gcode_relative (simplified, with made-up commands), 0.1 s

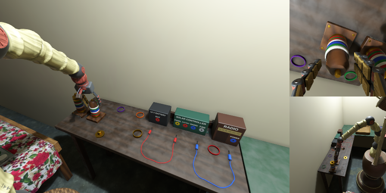R 467 450 128, 22 22 -95, -69 72 0, 76. Camera 197 -313 630, 60 60 -53, 70 -71 -1

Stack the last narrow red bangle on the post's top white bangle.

G91 G1 X3.1 Y-7.4 Z19.0 A0.0 B0.0 C-0.7 S76.0
